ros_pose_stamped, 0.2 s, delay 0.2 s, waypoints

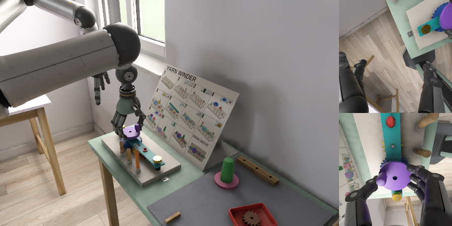R 519 57 884, -3 0 -100, -99 -11 3, 65, tips 0 -43 145, 23 33 147, 0 40 147, -23 34 147. L 477 259 974, 0 1 -100, -43 -90 0, 126, tips 0 76 145, 23 -103 129, 0 -74 147, -23 -102 129. Base. Camera 215 -770 1422, 45 76 -47, 86 -51 -1
right_pose: {position: {x: 0.5189, y: 0.0571, z: 0.8835}, orientation: {x: 0.744, y: -0.668, z: -0.011, w: 0.008}}
right_gripper: {position: 0.0647}
right_thumb: {thumb_x: 0.0000, thumb_y: -0.0429, thumb_z: 0.1448}
right_index: {index_x: 0.0230, index_y: 0.0329, index_z: 0.1467}
right_middle: {middle_x: 0.0000, middle_y: 0.0395, middle_z: 0.1467}
right_ring: {ring_x: -0.0230, ring_y: 0.0344, ring_z: 0.1467}
left_pose: {position: {x: 0.4773, y: 0.2591, z: 0.9737}, orientation: {x: -0.976, y: 0.219, z: 0.002, w: 0.002}}
left_gripper: {position: 0.1261}
left_thumb: {thumb_x: 0.0000, thumb_y: 0.0760, thumb_z: 0.1452}
left_index: {index_x: 0.0230, index_y: -0.1026, index_z: 0.1292}
left_middle: {middle_x: 0.0000, middle_y: -0.0742, middle_z: 0.1465}
left_ring: {ring_x: -0.0230, ring_y: -0.1024, ring_z: 0.1292}
base: {forward: 0.0000, left: 0.0000, turn_left: 0.000}

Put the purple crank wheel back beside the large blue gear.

right_pose: {position: {x: 0.5199, y: 0.0588, z: 0.8815}, orientation: {x: 0.743, y: -0.669, z: -0.012, w: 0.008}}
right_gripper: {position: 0.0504}
right_thumb: {thumb_x: 0.0000, thumb_y: -0.0169, thumb_z: 0.1399}
right_index: {index_x: 0.0230, index_y: 0.0194, index_z: 0.1443}
right_middle: {middle_x: 0.0000, middle_y: 0.0222, middle_z: 0.1444}
right_ring: {ring_x: -0.0230, ring_y: 0.0203, ring_z: 0.1444}
left_pose: {position: {x: 0.4768, y: 0.2598, z: 0.9737}, orientation: {x: -0.976, y: 0.219, z: 0.001, w: 0.003}}
left_thumb: {thumb_x: 0.0000, thumb_y: 0.0758, thumb_z: 0.1453}
left_index: {index_x: 0.0230, index_y: -0.1025, index_z: 0.1293}
left_middle: {middle_x: 0.0000, middle_y: -0.0741, middle_z: 0.1466}
left_ring: {ring_x: -0.0230, ring_y: -0.1019, ring_z: 0.1292}
base: {forward: 0.0002, left: 0.0001, turn_left: 0.000}
